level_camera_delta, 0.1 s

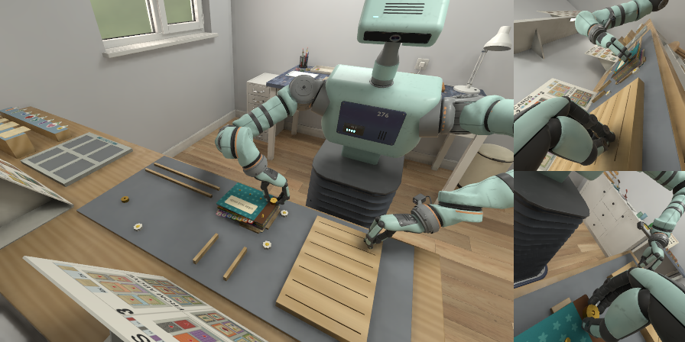R 55 472 519, -1 100 0, 98 1 -18, 13, tips 13 26 104, 20 51 105, 5 52 104. L 282 488 388, -41 91 -5, 91 41 8, 0, tips 12 -40 101, 21 -41 105, 3 -40 104. Base. Camera 1345, 1 58 81, 100 -2 0

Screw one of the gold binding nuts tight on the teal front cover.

R500501499500555499487t502514496i498492497m500495497 L500503500501500500500t497505502i501500499m500499501 B500500500
